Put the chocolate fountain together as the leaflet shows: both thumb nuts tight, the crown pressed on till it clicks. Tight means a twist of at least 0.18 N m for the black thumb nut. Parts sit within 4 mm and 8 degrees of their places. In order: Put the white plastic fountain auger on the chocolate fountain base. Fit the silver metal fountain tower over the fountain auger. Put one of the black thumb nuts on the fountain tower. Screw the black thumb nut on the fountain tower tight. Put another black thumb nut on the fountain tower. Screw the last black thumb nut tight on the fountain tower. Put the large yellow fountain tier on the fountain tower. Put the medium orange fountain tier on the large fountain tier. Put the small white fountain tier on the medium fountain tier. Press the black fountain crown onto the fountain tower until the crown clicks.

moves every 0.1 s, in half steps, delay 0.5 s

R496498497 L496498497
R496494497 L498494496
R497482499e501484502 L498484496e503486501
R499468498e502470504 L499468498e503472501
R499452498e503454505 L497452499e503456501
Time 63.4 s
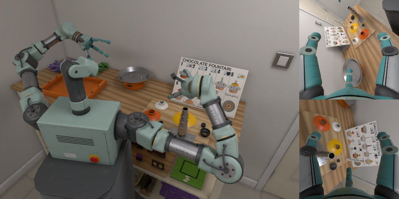C536 R542626446492557582587464533142t500418647i571541647m429541647e565641351 L435614516583547471451539422142t500582647i571459647m429459647e338614491

R498438496e505446509 L496438497e505446502
R496438497e504444507 L496440497e503446501
R496440497e503444505 L498440496e503446501
R497444499e501446502 L499446498e503448501
R499448498e501450502 L499450498e501452502
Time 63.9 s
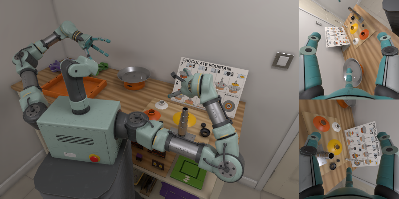C536 R542623446492557582587464534142t500418647i571541647m429541647e566637351 L435610516583547471451539422142t500582647i571459647m429459647e338610490

R499448498e501448502 L497448499e501450502
R498444496e501446502 L496444497e501448502
R496442497e501444502 L496442497e501446502
R496442497e501444502 L496444497e501446502
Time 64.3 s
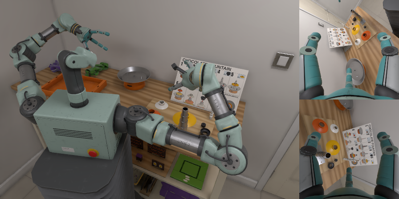C536 R542613446492557582587464534142t500418647i571541647m429541647e566627352 L435600516583547471451539422142t500582647i571459647m429459647e338601490

R496444497e501444502 L498444496e501446502
R497448499e499446498 L498448496e501448502
R498458496e497454495 L498458496e498456501
Re498472496 L496476497e498474501
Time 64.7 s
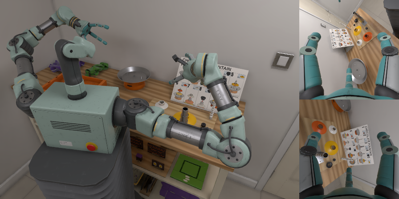C536 R542604446492557582587464534142t500418647i571541647m429541647e566618352 L435591516583547471451539422142t500582647i571459647m429459647e338592490

R498488496
hold
R497496499
hold
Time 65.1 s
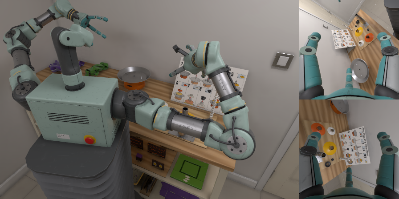C536 R542595446492557582587464534142t500418647i571541647m429541647e566609351 L435582516583547471451539422142t500582647i571459647m429459647e338582490

hold
hold
B500500497
B499500489
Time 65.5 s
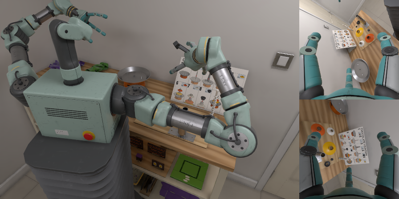C536 R542593446492557582587464534142t500418647i571541647m429541647e565608351 L435581516583547471451539422142t500582647i571459647m429459647e338581490

B499501479
B499501470
L498496496 B498501462
B498501453
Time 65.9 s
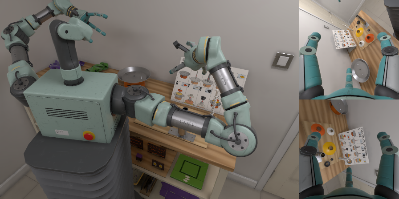C536 R542593446493557582587464533142t500418647i571541647m429541647e565607351 L435581516583547471451539422142t500582647i571459647m429459647e338581491

B497502445
B497502437
B497502431
B497502426
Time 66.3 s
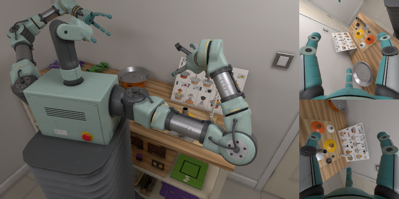C536 R545593437499557582589464526142t500418647i571541647m429541647e561607340 L444581515581547464445539426142t500582647i571459647m429459647e345581497

B496502422
B496502418
B496503415
B496503414
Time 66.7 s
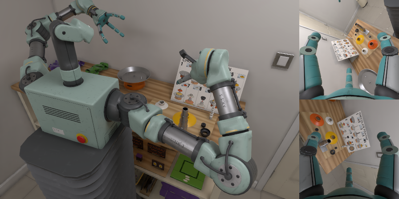C536 R549593415513557581593464510142t500418647i571541647m429541647e548607317 L464580510573547451433539437142t500582647i571459647m429459647e363581510

B496503414
B496503414
B496503416
B496502420
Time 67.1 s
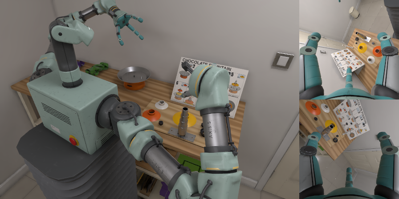C536 R550593386532557576593464489142t500418647i571541647m429541647e525607291 L488580498560547435420539454142t500582647i571459647m429459647e390581522

B497502424
B497502429
B497502434
B497501441
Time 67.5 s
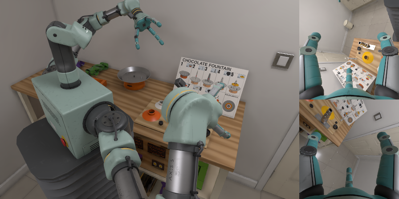C536 R542593357549557566587464466142t500418647i571541647m429541647e495607271 L510580480542547422411539475142t500582647i571459647m429459647e420581527

B497501449
B498501458
B498501466
B499501475
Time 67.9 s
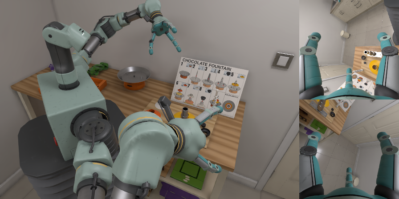C536 R530593334562557554578464449142t500418647i571541647m429541647e467607259 L524580461525547415408538494142t500582647i571459647m429459647e446581525

B499501485
hold
hold
hold
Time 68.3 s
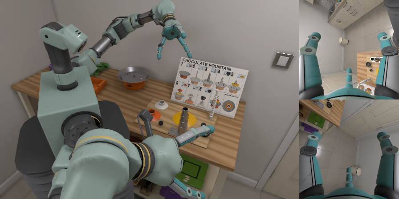C536 R520593321568557546571464440142t500418647i571541647m429541647e448607255 L531580448514547413408539506142t500582647i571459647m429459647e462581522

hold
hold
hold
L497498499498500496500
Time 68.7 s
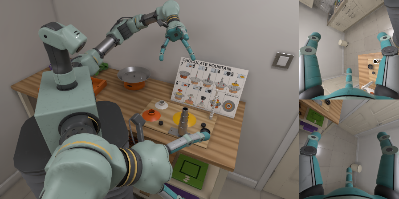C536 R518593319569557544569464438142t500418647i571541647m429541647e444607255 L532580446512547413408539508142t500582647i571459647m429459647e465581521

L501496497498502492500
L504496495497504486500
L507494492496506480500e505502497
L510492490493508474500e504502498
L513490486492508468500e504502498
L516488484491508464500e506506499
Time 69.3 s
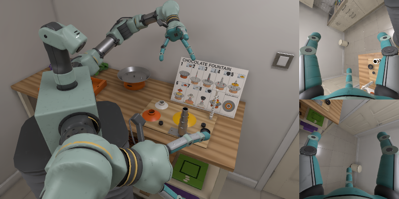C536 R518593319569557544569464438142t500418647i571541647m429541647e444607255 L532580445513546412409540508142t500582647i571459647m429459647e465581521

L520488482492508456500e508508498
L523486480491508450500e508510498
L528486480488508445500e508512498
L531484481488506441500e511516499
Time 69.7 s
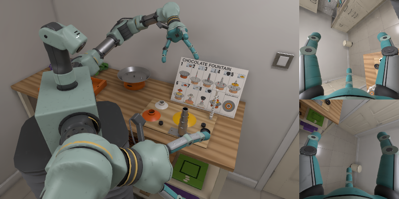C536 R518593319569557544569464438142t500418647i571541647m429541647e444607255 L534579444515541410416553510142t500582647i571459647m429459647e465582521

L533482482489502438500e509514500
L537482484491498434500e509514500
L541482487492492431500e511516499
L544484489494488428500e509518500
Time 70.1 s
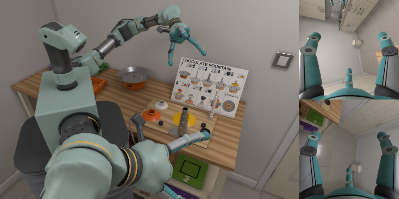C536 R518593319569557544569464438142t500418647i571541647m429541647e444608255 L539577440521532407434574511142t500582647i571459647m429459647e466583521

L547484495497484429500e509520500
L552486499501478427500e512520498
L553490505504474429500e510516497
L557498512510468431500e508516498
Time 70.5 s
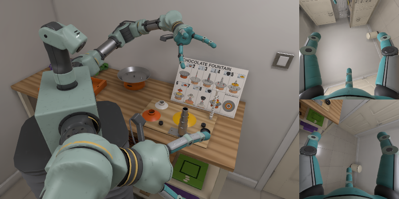C536 R518593319569557544569464438142t500418647i571541647m429541647e444607255 L546574437530517406467594506142t500582647i571459647m429459647e468585521

L558504518515462432500e509522500
L561510524522458436500e511522499
L561518528526454440500e511524499
L560530535532452446500e510520497
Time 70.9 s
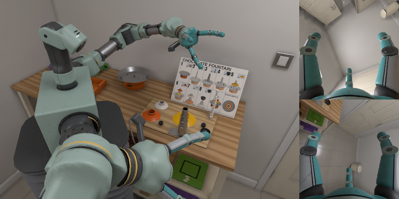C536 R518593319569557544569464438142t500418647i571541647m429541647e444607255 L556572436544501410509599505142t500582647i571459647m429459647e469588521

L558540539540448453500
L555550545549448460500
L551558547554448466500e510520497
L546566550560450472500e510522497
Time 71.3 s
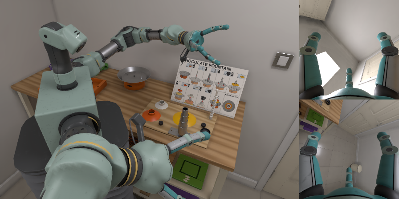C536 R518593319569557544569464438142t500418647i571541647m429541647e444607255 L567573440562490422542588522142t500582647i571459647m429459647e471592520

L540576551565452480500e510522497
L531582552568456487500e508522498
L523586551572460494500e506520499
L515592551575464500500e509516495
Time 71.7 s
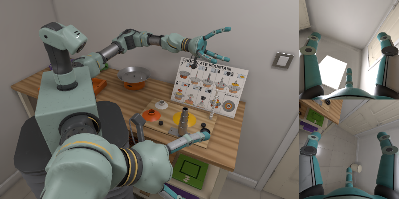C536 R518593319569557544569464438142t500418647i571541647m429541647e444608255 L578581447580490441551564557142t500582647i571459647m429459647e472595520

L507594551578468505500e507514496
L501594547578474509500e507518496
L495590544577480515500e509518495
L487588543574484519500e507516496
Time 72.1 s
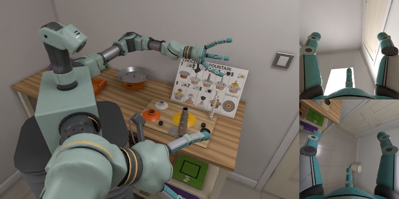C536 R518593319569557544569464438142t500418647i571541647m429541647e444607255 L585596457593501462536531588142t500582647i571459647m429459647e473599520

L482584542571490520500e505514497
L477580538567494522500e505514497
L475574534563496523500e505514497
L475566530558500523500e505512497
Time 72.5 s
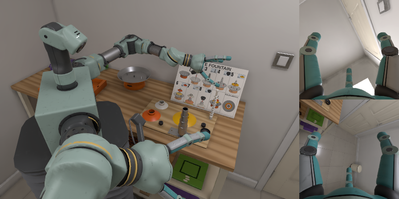C536 R518593319569557544569464438142t500418647i571541647m429541647e444608255 L586613465597518483520488597142t500582647i571459647m429459647e474602520

L473558526552502524500e508510493
L474550523547504522500e504510498
L475544521540504519500e506508494
L477534517535504517500e504508498
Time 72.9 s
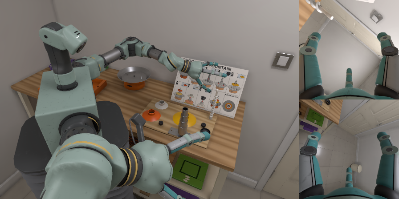C536 R518593319569557544569464438142t500418647i571541647m429541647e444607255 L583627472594534498519453586142t500582647i571459647m429459647e474604519

L481530515528504514500
L483520511520502512500
L488514507514502508500
L491508505
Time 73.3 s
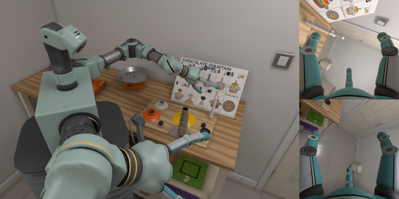C536 R518593319569557544569464438142t500418647i571541647m429541647e444607255 L579638477589546508528433569142t500582647i571459647m429459647e475606519

hold
hold
L496496502500500500500
hold
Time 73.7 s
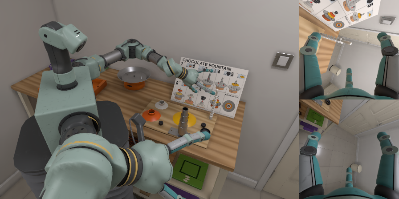C536 R518593319569557544569464438142t500418647i571541647m429541647e444607255 L576642479585551514535426558142t500582647i571459647m429459647e475606519

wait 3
L496496500
L496494500
hold
L496496502
hold
hold
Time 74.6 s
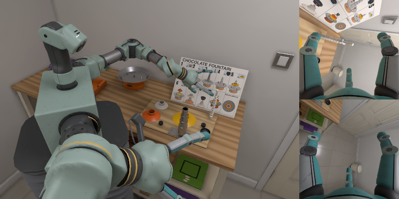C536 R518593319569557544569464438142t500418647i571541647m429541647e444607255 L576643479584552514536426557142t500582647i571459647m429459647e475606519

Lt500502498i499501499m501501499
Lt500489504i487508505m513508505
Lt500479507i485508505m515508505
Lt500479506i485508504m515508504
Lt500478504i485508503m515508503
Lt500478503i485509502m515509502
Lt500478501i485509501m515509501
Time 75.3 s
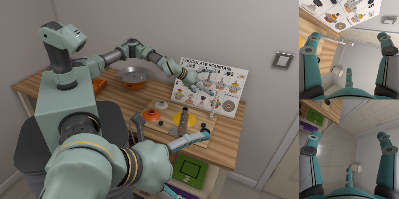C536 R518593319569557544569464438142t500418647i571541647m429541647e444607255 L576643479585552514536426557142t500582646i570460647m430460647e475606519

Lt500478499i485509500m512507500
Lt500478497i485509499m509505499
Lt500477495i486508498m506504498
Lt500479493i486508497m505503498
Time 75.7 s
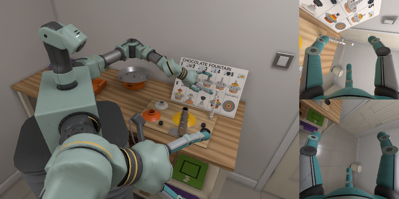C536 R518593319569557544569464438142t500418647i571541647m429541647e444607255 L576643479584552514536426557101t500556653i551470652m448470652e475606519

Li488507498m505503498
Li489506498m505503498
L499498503i494503499
L515508503i494504499m503502499
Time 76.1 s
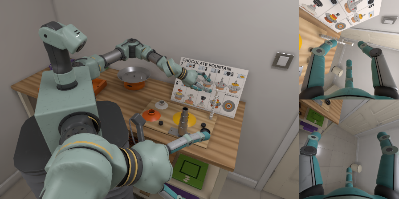C536 R518593319569557544569464438142t500418647i571541647m429541647e444607255 L576643479584552514536426557057t500527653i533481652m463478652e475606519

L532520505i494504498m503502498
L553532505i494504498
L562536509502500499500i494503498m502501498
L559536508i495503499m501501499
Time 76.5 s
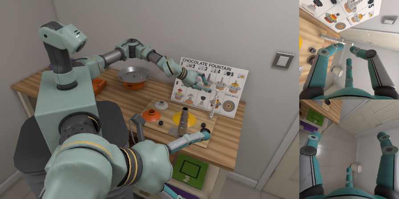C536 R518593319569557544569464438142t500418647i571541647m429541647e444607255 L576643479585552514536426557030t500510646i519489650m469482649e475606519

L549528505
L537522500m501500500
L525514500
L514508501
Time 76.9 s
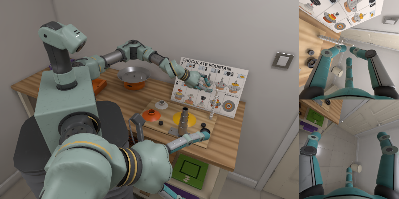C536 R518593319569557544569464438142t500418647i571541647m429541647e444607255 L582646480584552514536426557022t500510646i513493648m473484647e479609515

hold
hold
hold
Lt500497500i496502500m504503500
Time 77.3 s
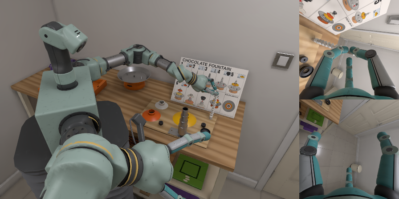C536 R518593319569557544569464438142t500418647i571541647m429541647e444607255 L591652480585552514536426556018t500510646i509495647m474485647e484612511

Lt500496500i495503500m505503500
Lt500496501
Lt500496500m505503500
Lm505503500
Lm505503500
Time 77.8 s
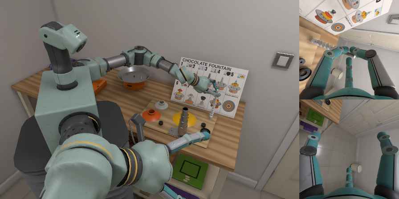C536 R518593319569557544569464438142t500418647i571541647m429541647e444607255 L593653480585551514536425556017t500510646i508495647m474485647e484613510

Lm505503500
Lt500493497i491506495m506503497
Lt500488494i485510490m512507493
Lt500485491i480512486m517510490
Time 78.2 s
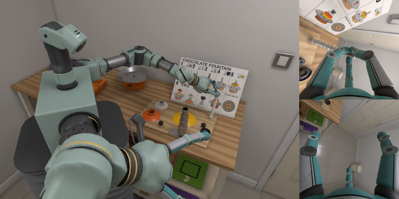C536 R518593319569557544569464438142t500418647i571541647m429541647e444607255 L593653480585551514536425556009t500507648i506496648m480488647e484613510

Lm516509491
hold
L498494501m515509492
L498484501
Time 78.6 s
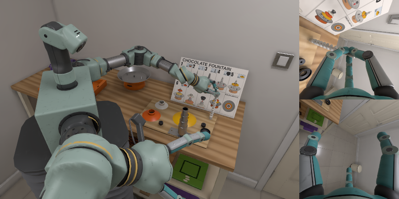C536 R518593319569557544569464438142t500418647i571541647m429541647e444607255 L593653480585551514536425556007t500506648i506496648m482490647e484613510

L496472500
L493456504500498500500
L485444510500494500500
L464438526500488500500
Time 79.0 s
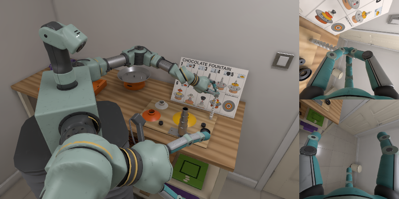C536 R518593319569557544569464438142t500418647i571541647m429541647e444607255 L593653480585551514536425556005t500505647i505496648m483490646e484613510

L442440543500482500500
L422442561500478500500
L409444571500476500500
L403446576500474500500
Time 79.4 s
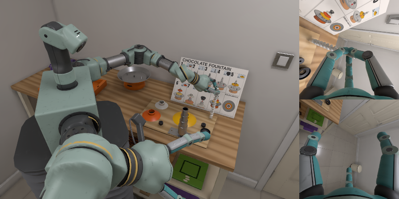C536 R518593319569557544569464438142t500418647i571541647m429541647e444607255 L593648481584551515535425557005t500505647i505496648m483490646e484609511

L399448578500472500500
L397450579500472500500
L398452581500472500500
L397454582500472500500
